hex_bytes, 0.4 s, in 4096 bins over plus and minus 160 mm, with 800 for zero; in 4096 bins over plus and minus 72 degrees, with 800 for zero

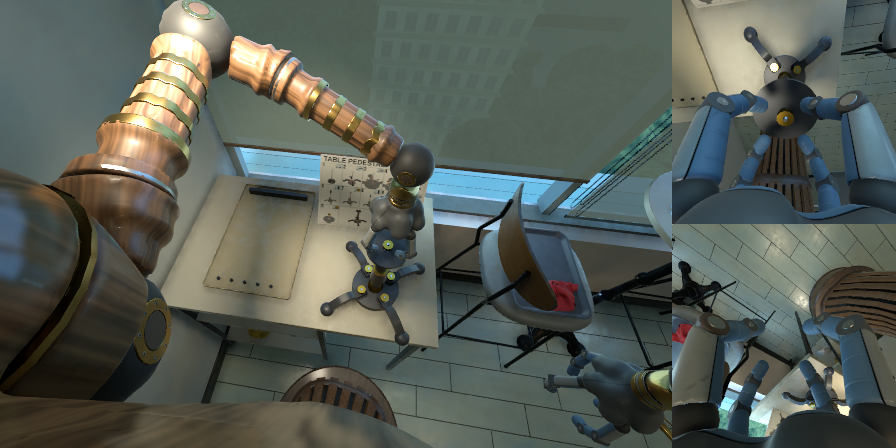R 555 771 30, 0 100 0, -95 0 31, 80, tips 0 -50 179, 50 0 179, 0 50 179, -50 0 179. L 141 671 386, 0 100 0, 86 0 50, 70, tips 0 45 178, 45 0 178, 0 -44 179, -44 0 179. Base. Camera 1899, 0 84 55, 100 0 0

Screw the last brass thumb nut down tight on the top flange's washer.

80080080080080080097E800800800800800800800800800800800800B5B5F675280180460BA49800800800800800800800800800800800800800800800
